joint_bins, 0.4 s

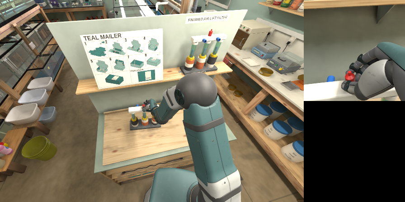R joints -36 37 126 -42 54, 504 363 1145, 14 70 -70, 99 -8 11, 10, tips 20 35 123, 24 61 126, 5 59 124. Torso joints 860. Base. Head 14 49. Camera 11 188 1808, 63 15 -76, 23 -97 0

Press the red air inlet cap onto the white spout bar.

128 117 133 134 128 0 127 121 132 128 132 130 127 130 129 128 128 128 128 128 128
